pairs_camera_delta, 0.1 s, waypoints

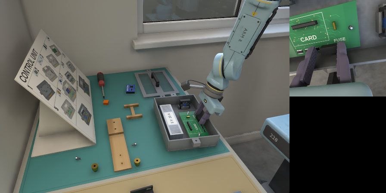R 192 61 719, -34 80 49, -14 -56 81, 36. Base. Camera 495, 1 -82 -57

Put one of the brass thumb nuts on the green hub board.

position x=-3 y=-17 z=-12 rotation rx=-0.1 ry=+0.0 rz=+0.0 grip=+1 | base forward=+0 left=+0 turn_left=+0.0
